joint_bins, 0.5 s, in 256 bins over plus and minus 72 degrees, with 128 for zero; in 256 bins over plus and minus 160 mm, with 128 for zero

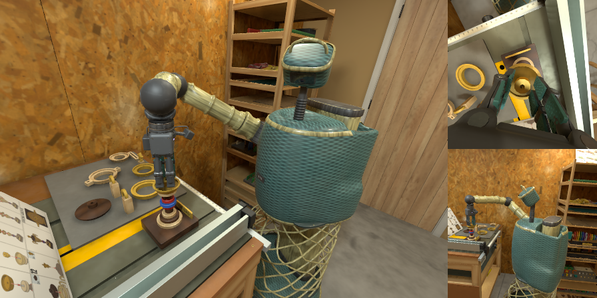R joints 119 15 87 96 -62 -93 -88, 624 142 1077, 1 -2 -100, 19 98 -2, 39. Torso joints 475. Base. Camera 657 668 1401, -34 -84 -41, -93 36 4

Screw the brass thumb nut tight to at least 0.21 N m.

121 128 137 128 122 121 60 0 128 128 128 128
